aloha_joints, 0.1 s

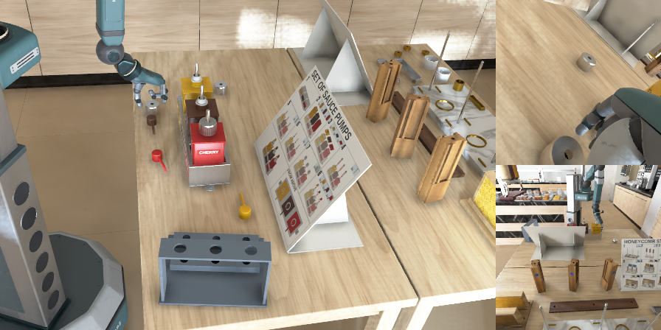R joints 47 56 130 -43 7, 357 -292 839, 6 4 -100, 61 -79 0, 40, tips 15 9 124, 15 84 125, 6 44 74. Torso joints 759. Base. Camera -873 -885 1723, 75 16 -64, 27 -96 7
[0.821, 0.974, 2.276, -0.757, 0.117, 0.41, 0.015, 0.009, 0.124, 0.015, 0.084, 0.125, 0.006, 0.044, 0.074, 0.759, 0.000, 0.000, 0.000]

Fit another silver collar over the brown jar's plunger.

[0.821, 1.011, 2.254, -0.774, 0.117, 0.42, 0.016, 0.009, 0.124, 0.015, 0.085, 0.125, 0.006, 0.044, 0.074, 0.759, 0.000, 0.000, 0.000]
